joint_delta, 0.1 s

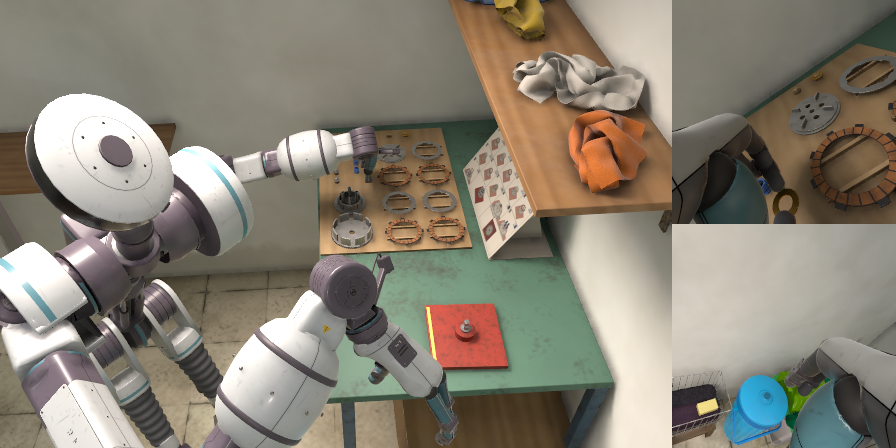R joints 108 14 -58 105 52 -114 70, 687 100 458, 0 0 -100, 100 0 0, 119, tips 21 -14 152, 30 130 154, 6 130 155. L joints -29 25 73 107 19 -96 82, -46 885 52, -2 2 -100, 69 -73 -3, 12, tips 24 -33 134, 26 -77 135, 9 -54 85. Torso joints 473. Base. Camera 959 -336 1351, -50 52 -69, 75 66 -4

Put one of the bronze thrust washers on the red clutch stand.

R500500500500500500500500t500500500 L485503515525518491490498t500499499i500503499m500500500 B500500500
